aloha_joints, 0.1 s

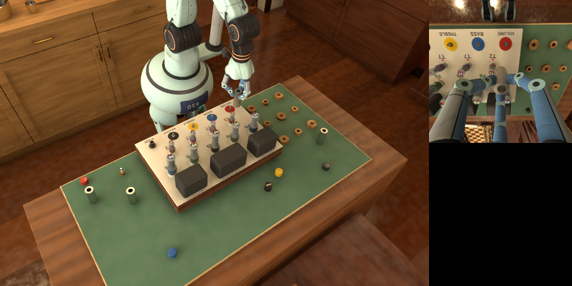R joints -1 -6 122 0 57 -59, 332 8 204, 0 1 -100, 51 86 1, 19, tips 0 -16 145, 16 10 146, -16 9 146. Torso joints 269. Base. Camera 1014 -583 999, -52 38 -77, 57 82 3
[-0.016, -0.106, 2.122, 0.008, 0.987, -1.028, 0.14, 0.000, -0.016, 0.145, 0.016, 0.010, 0.146, -0.016, 0.009, 0.146, 0.269, 0.000, 0.000, 0.000]

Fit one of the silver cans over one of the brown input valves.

[0.043, -0.083, 2.095, 0.006, 0.989, -1.085, 0.11, 0.000, 0.010, 0.130, -0.016, -0.009, 0.121, 0.015, -0.009, 0.121, 0.269, 0.000, 0.000, 0.000]
